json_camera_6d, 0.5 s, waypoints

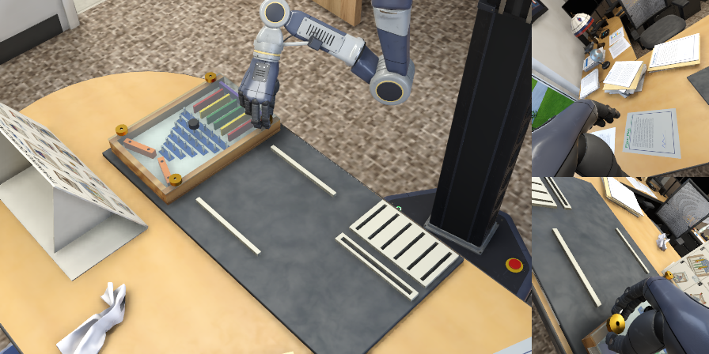R 1 -135 1590, 3 66 75, -34 72 -61, 23, tips 15 26 125, 24 64 126, 6 64 125, -10 40 66, -21 39 59. L 527 9 989, 4 65 76, 58 -64 51, 96, tips 15 12 123, 21 -106 124, 4 -106 125, -13 -107 122, -28 -104 102. Base. Camera 1189, -4 -65 -76
{"right": {"position": [0.001, -0.135, 1.590], "rotation": [0.940, 0.235, -0.246, -0.339, 0.718, -0.608], "gripper": 0.023, "thumb": [0.015, 0.026, 0.125], "index": [0.024, 0.064, 0.126], "middle": [0.006, 0.064, 0.125], "ring": [-0.010, 0.040, 0.066], "little": [-0.021, 0.039, 0.059]}, "left": {"position": [0.527, 0.009, 0.989], "rotation": [-0.816, -0.418, 0.399, 0.577, -0.636, 0.513], "gripper": 0.096, "thumb": [0.015, 0.012, 0.123], "index": [0.021, -0.106, 0.124], "middle": [0.004, -0.106, 0.125], "ring": [-0.013, -0.107, 0.122], "little": [-0.028, -0.104, 0.102]}, "base": [0.000, 0.000, 0.000]}

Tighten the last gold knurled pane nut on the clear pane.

{"right": {"position": [0.001, -0.134, 1.591], "rotation": [0.954, 0.199, -0.223, -0.296, 0.732, -0.613], "gripper": 0.005, "thumb": [0.016, 0.041, 0.120], "index": [0.023, 0.055, 0.123], "middle": [0.006, 0.056, 0.123], "ring": [-0.010, 0.040, 0.063], "little": [-0.020, 0.039, 0.056]}, "left": {"position": [0.527, 0.009, 0.989], "rotation": [-0.816, -0.416, 0.400, 0.576, -0.635, 0.515], "gripper": 0.096, "thumb": [0.015, 0.012, 0.123], "index": [0.021, -0.106, 0.124], "middle": [0.004, -0.106, 0.125], "ring": [-0.013, -0.107, 0.122], "little": [-0.028, -0.104, 0.102]}, "base": [0.000, 0.000, 0.000]}
